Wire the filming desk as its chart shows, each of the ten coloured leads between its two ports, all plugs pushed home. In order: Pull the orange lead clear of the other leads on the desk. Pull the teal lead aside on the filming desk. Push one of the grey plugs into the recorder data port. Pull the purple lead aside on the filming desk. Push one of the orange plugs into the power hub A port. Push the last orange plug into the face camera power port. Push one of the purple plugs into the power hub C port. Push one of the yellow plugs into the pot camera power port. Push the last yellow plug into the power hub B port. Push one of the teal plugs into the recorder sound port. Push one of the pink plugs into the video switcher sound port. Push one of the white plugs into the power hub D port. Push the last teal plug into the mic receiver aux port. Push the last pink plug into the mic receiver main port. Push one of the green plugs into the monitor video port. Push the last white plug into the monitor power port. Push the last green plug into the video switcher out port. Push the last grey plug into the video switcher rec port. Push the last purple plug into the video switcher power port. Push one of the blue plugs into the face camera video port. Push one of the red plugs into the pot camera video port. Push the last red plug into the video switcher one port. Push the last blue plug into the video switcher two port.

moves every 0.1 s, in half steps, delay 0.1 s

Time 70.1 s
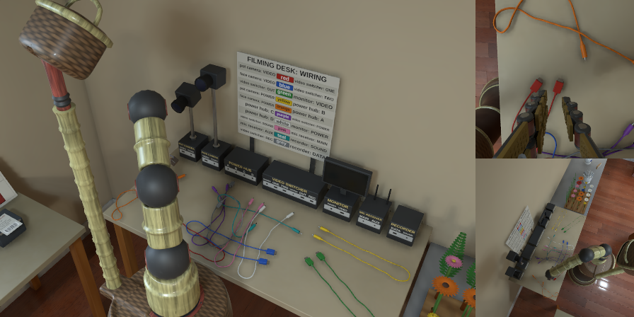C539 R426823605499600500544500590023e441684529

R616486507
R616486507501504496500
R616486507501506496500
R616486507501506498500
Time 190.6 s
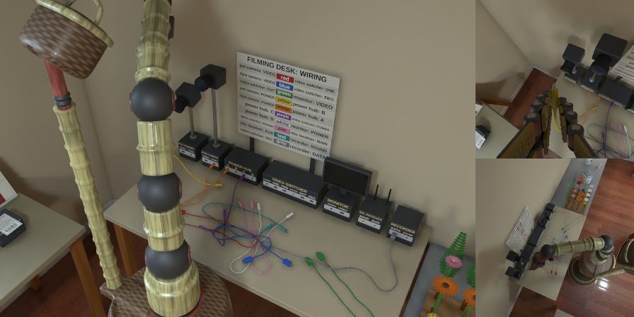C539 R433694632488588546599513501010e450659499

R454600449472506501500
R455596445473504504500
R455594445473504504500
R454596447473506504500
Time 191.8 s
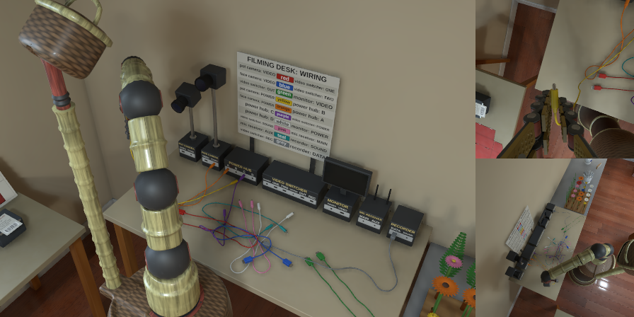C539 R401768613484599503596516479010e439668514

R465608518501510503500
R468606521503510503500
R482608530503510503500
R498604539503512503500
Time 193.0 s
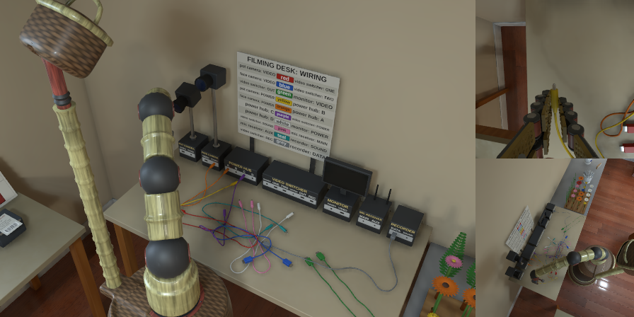C539 R419825649481598508586520454010e442702553

R558540566504506499500
R551534561504504499500
R543528554504504499500
R538522550
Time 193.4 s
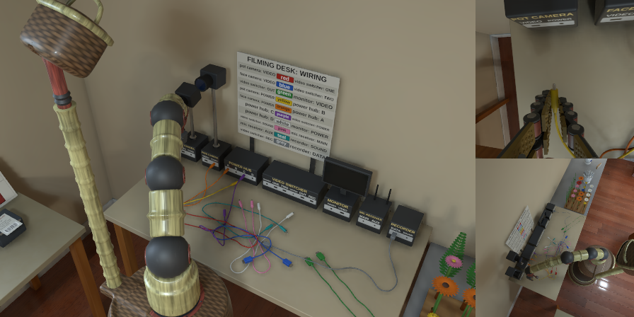C539 R430834662482598510584521451010e447715563

R532520544
R529518539
R525518538
R524516535502502501500
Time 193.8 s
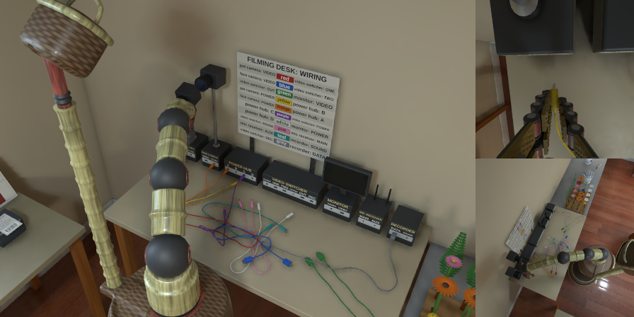C539 R436839672482598511584521451010e450726569

R522514530
R517512525
R510504514
R504498501
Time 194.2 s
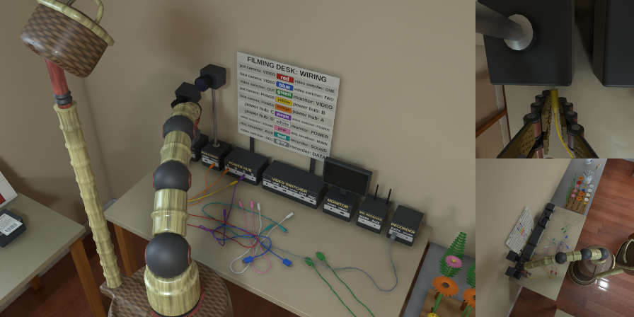C539 R440843678482598511584521450010e452735572

hold
hold
hold
hold
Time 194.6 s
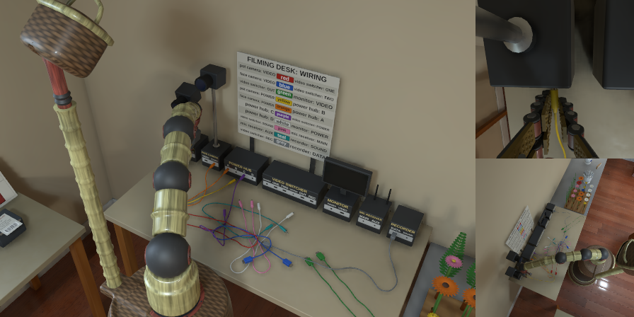C539 R440843678482598511584521450010e452734572

R501494496
R504492493
hold
R502494494
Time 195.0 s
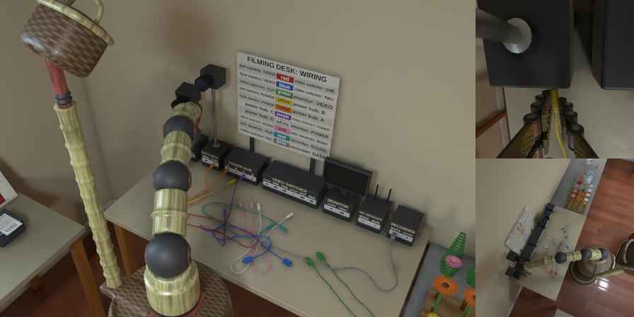C539 R441842677482598511584521450010e452733572

hold
hold
R502494501
R505494504
R507494504
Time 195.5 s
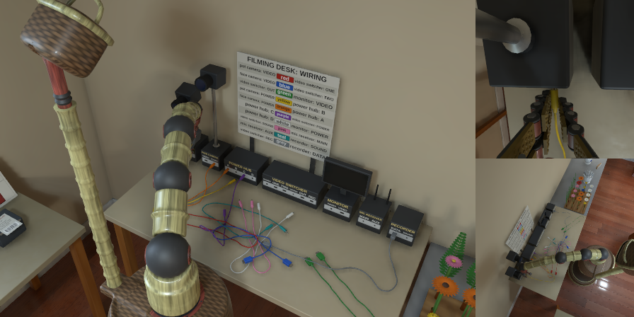C539 R441842678482598511584521450010e453734572

R505496504
R506496506
R507494511
R508494513
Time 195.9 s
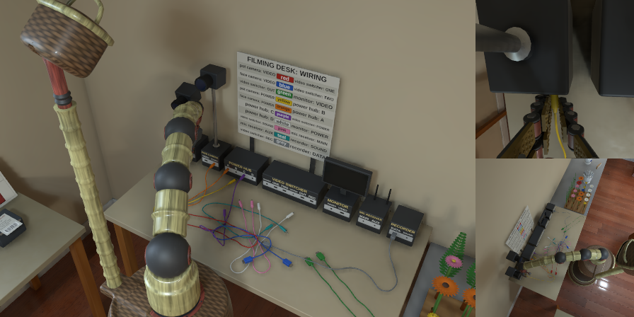C539 R442842679482598510584521450010e453737573

R511496516
hold
hold
R501494498
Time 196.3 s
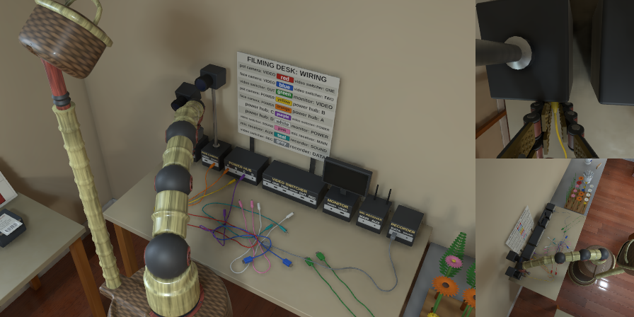C539 R443842681481598510584521450011e454740574

R496494492
R497492491
hold
hold
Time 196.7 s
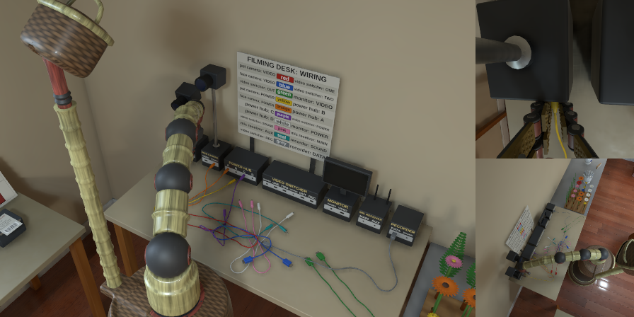C539 R443842681482598511584521450010e454737573

R500492494
R499492496500500500513
hold
R499492496
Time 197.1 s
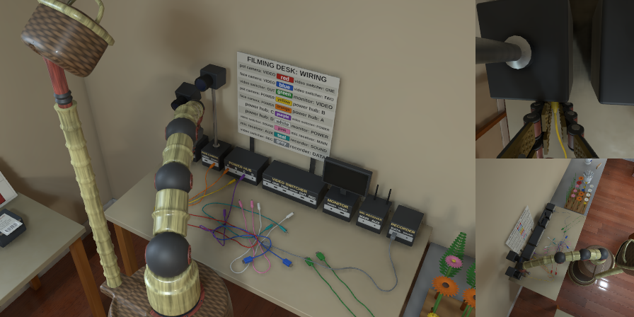C539 R443842681482598511584521450010e454737573

hold
hold
hold
hold
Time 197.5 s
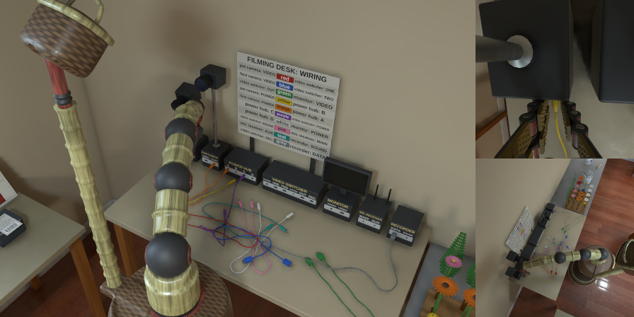C539 R442842681482598511584521450024e453737573

hold
R500494494
R494482485
R488468473499500497500
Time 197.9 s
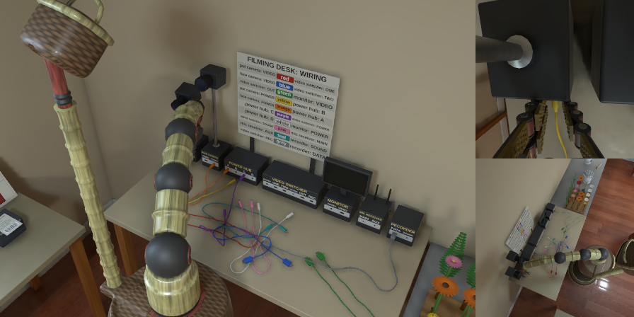C539 R442842680482598511584521450024e453735573

R476462452
R467466434497500495500
R471468421497502495500
R484470415496504494500
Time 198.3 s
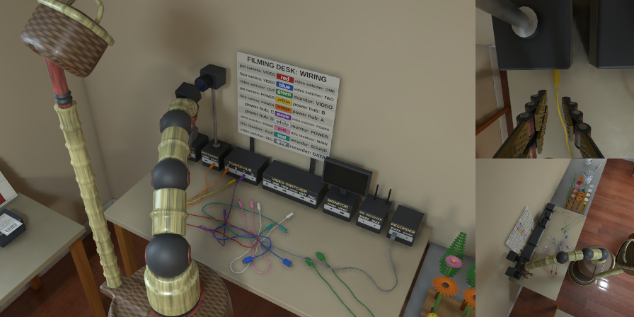C539 R436835670485598510584519450024e449719565

R516474408494508494500
R541478406494510494500
R562480407494512494500
R575480413494514494500
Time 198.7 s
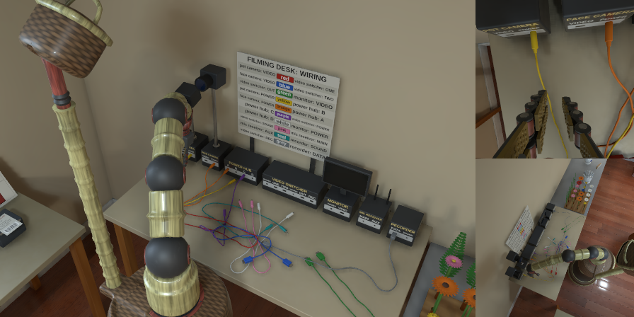C539 R440831650489599509582514444024e451703554

R588478430494514494500
R599478448492514493500
R607480474492514493500
R611484495492514493500
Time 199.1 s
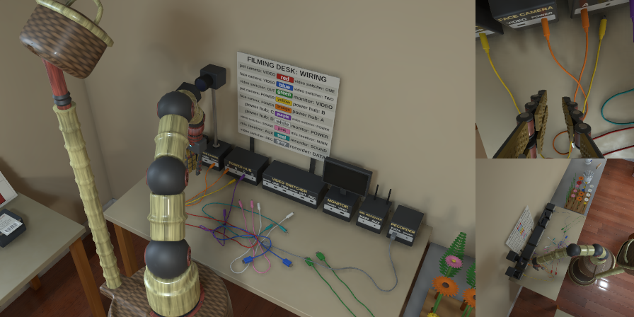C539 R457827637494600506576509436024e456696548

R613486510494512494500
R606492516494510494500
R589502529496508494500
R568514537497506495500
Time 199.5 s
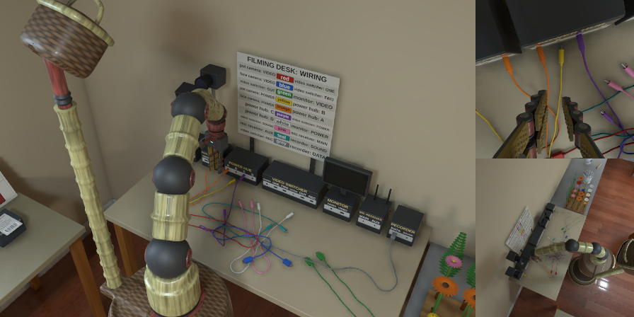C539 R483825639498600501570502428024e468701551

R543518535
R525514527
R511506512
hold
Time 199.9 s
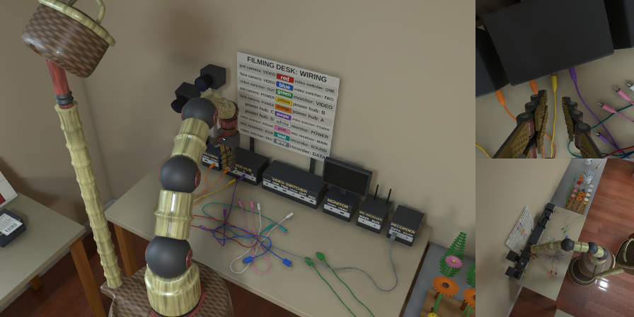C539 R491829646500600500569500427024e472708556

hold
hold
R503516499502500501496
R503538499
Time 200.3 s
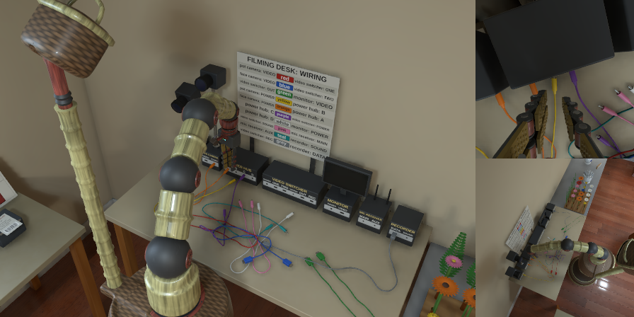C539 R492829646500600500569500427024e472708556

R501558496
R501562498
R501560498
R501550496
